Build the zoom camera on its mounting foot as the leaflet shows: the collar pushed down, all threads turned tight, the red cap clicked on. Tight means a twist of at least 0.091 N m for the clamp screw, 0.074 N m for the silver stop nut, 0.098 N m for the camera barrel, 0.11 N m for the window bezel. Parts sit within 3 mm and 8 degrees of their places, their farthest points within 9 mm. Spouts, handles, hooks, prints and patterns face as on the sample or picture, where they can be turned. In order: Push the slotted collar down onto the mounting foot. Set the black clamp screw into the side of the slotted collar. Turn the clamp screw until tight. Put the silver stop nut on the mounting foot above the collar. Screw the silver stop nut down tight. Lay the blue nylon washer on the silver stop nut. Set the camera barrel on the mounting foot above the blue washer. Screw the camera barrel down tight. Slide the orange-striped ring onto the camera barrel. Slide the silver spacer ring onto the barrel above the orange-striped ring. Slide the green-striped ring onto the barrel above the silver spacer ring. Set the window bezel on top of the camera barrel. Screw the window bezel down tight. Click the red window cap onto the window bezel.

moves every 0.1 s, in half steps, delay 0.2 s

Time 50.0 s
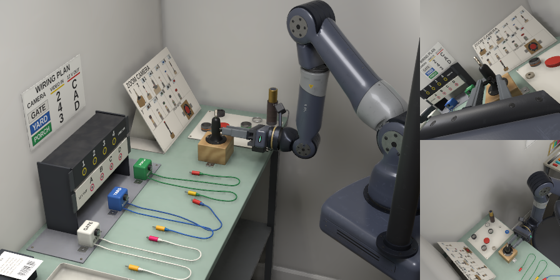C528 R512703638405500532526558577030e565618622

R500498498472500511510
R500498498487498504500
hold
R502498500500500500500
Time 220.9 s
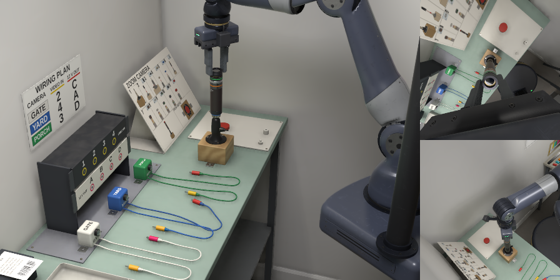C528 R507661640501600499595499532034e576591593

R502498498498614500500
R502498498500614500500
R502498498500614500500
R502498498498614500500
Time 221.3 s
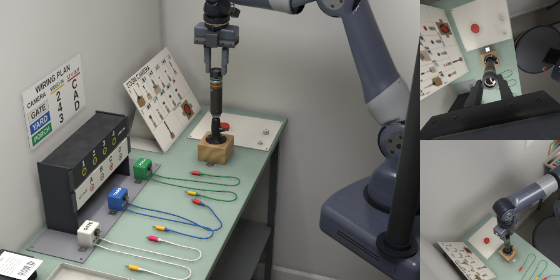C528 R507661640501600499586499449034e576591593

R502498498498616500500
R502498498498614500500
R502498498498614500500
R502500498498614502500
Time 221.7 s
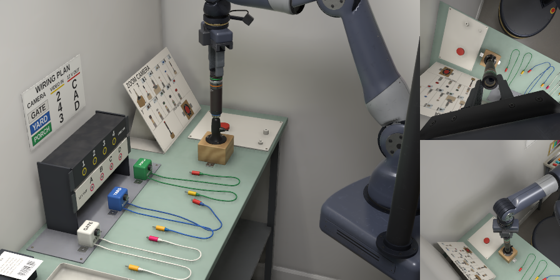C528 R507661640501600500516499401034e576591593

R502500498498614502500
R502500498498614502500
R502500498498616502500
R502500498498614502500
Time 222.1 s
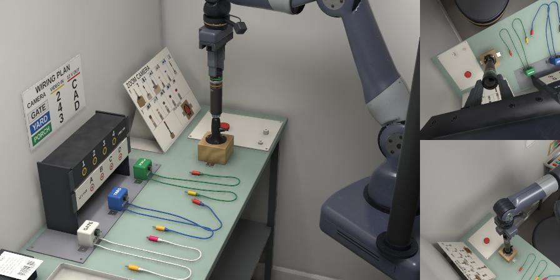C528 R507661640501600500427501431034e576591593

R502500498498616502500
R502500498498614502500
R502500498498616502500
R502500498498614502500
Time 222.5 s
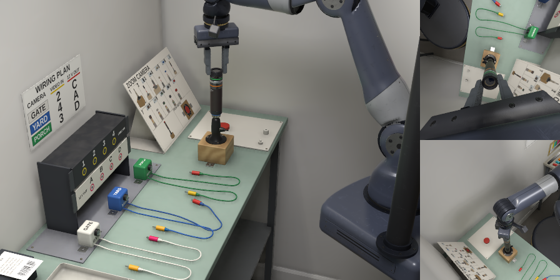C528 R507661640502600500400502500034e576592593

R502500498500614502500
R502500498500616502500
R502500498500614502500
R502500498500614502500
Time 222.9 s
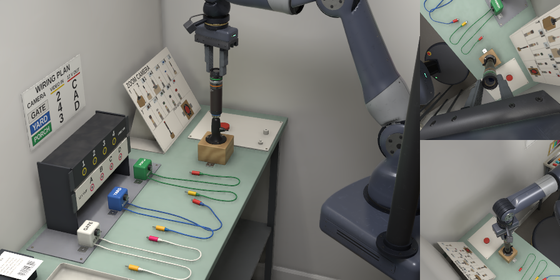C528 R507661640502600499436502577034e576592594

R502500498500614502500
R502500498500602500500
R502500498500582500500
R502500498500556500500
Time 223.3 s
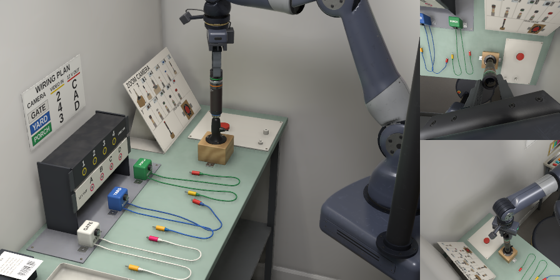C528 R507661640501600499513501599034e576592594

R502500498500530500510
R502500498500514500500
hold
hold
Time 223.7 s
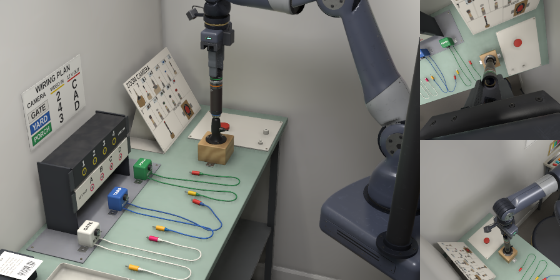C528 R507661640501600499541500591044e576591593

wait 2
R502498500500464500500
R502498500500426500500
R502498500500404500500
R504498501500392502500
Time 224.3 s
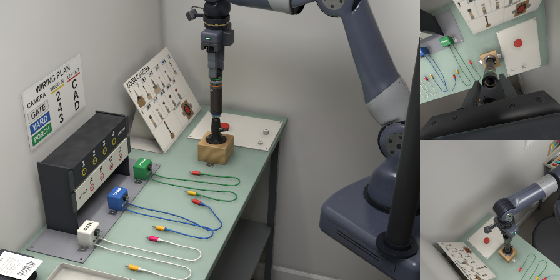C528 R507661640501600499523501597044e576592594

R504498501500388502500
R502498500502386500500
R502498500502384500500
R502498498500384500500
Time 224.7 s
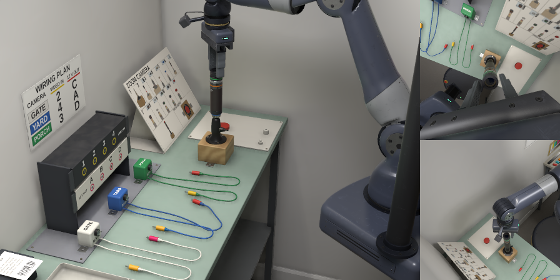C528 R507661640501600499445502583044e576591594

R502498498500386500500
R502500500500384500500
R502500500500386500500
R502498500500386500500
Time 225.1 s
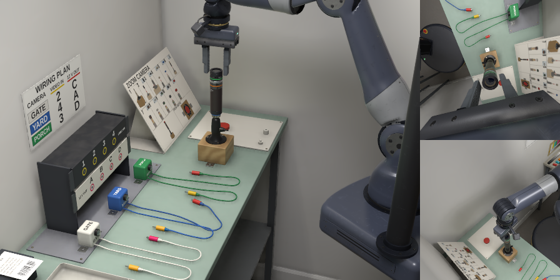C528 R507661640501600499401501511044e576592594

R502498498500386502500
R502498498500386502500
R504498501502386500500
R504498501502386500500
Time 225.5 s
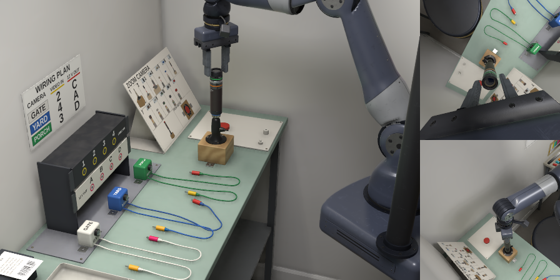C528 R507661640501600498428500431044e576591594

R502498498500384500500
R502498500500386500500
R502500500502386500500
R502498500502386500500
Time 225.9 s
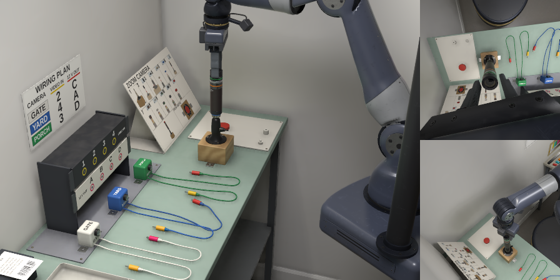C528 R507661640501600499516498401044e576592594

R502498498500386500500
R502498498500386500500
R502498500500386502500
R502498500502384502500
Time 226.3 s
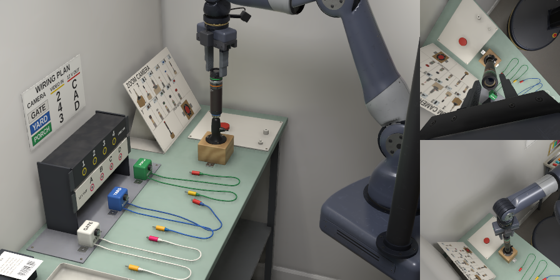C528 R507661640501600499586498449044e576592594

R502500500502384500500
R502498498502388500500
R502498500500400500500
R504498501500416500500
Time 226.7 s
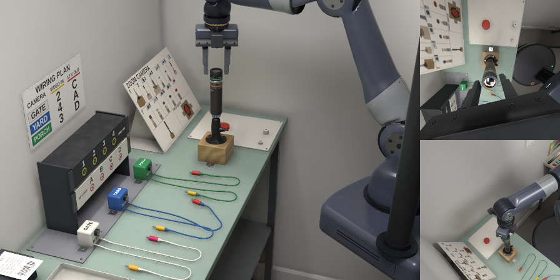C528 R507661640501600499598499522044e576591593

R502500500500444500500
R502498498500470500487
R502498498500488500500
hold
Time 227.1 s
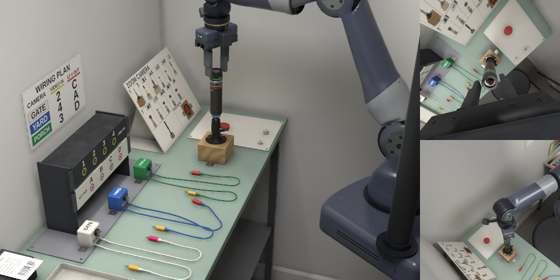C528 R507661640501600499572500569044e576592594

hold
hold
hold
R502498500500500502496
hold
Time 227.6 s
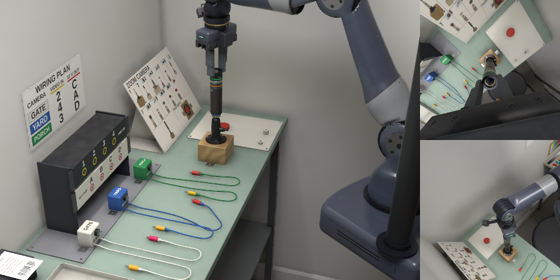C528 R507661640501600499570500571034e576592594

hold
R502498500500532500500
R502498500500564500500
R502498500500584500500
R502498500500594500500
R502498500500600500500
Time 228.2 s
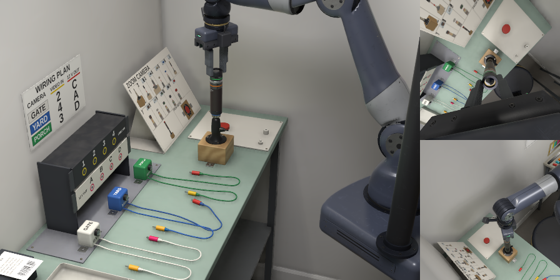C528 R507661640501600499589499546034e576592594

R502498500500600500500
R502498500500598500500
R502498500500600500500
R504498501500600500500
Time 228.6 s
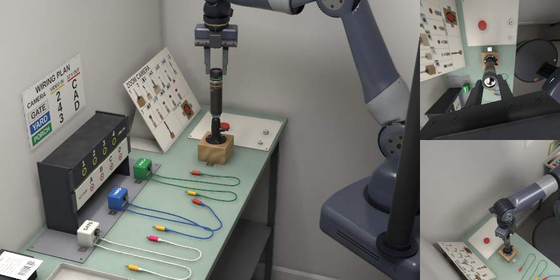C528 R507661640501600499596499473034e576592594

R504498499500600500500
R504498499498600500500
R504498499498600500500
R504498499500598500500
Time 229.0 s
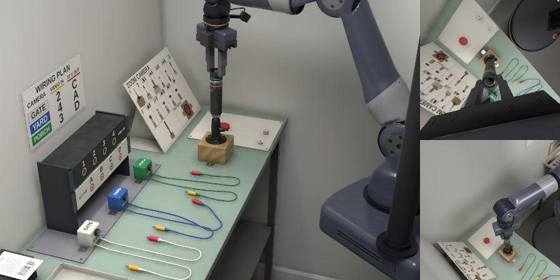C528 R507661640501600499542499409034e576591593

R504500499498598500500
R504500499498600502500
R504500499498600500500
R504500499498600500500
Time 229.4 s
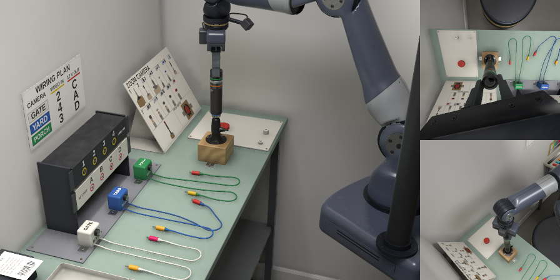C528 R507661640501600499478500402034e576591593

R504500499498600500500
R502500498498598502500
R502500498498598502500
R502500498498600502500
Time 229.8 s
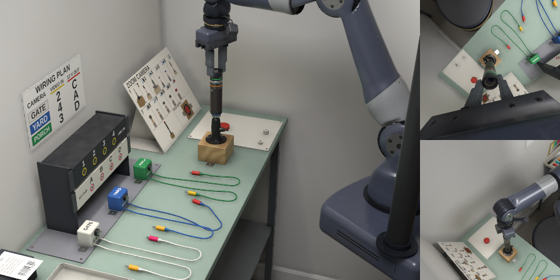C528 R507661640501600500412501452034e576591594

R502500498498600502500
R502500498500600502500
R502500498500600502500
R502500498500598502500
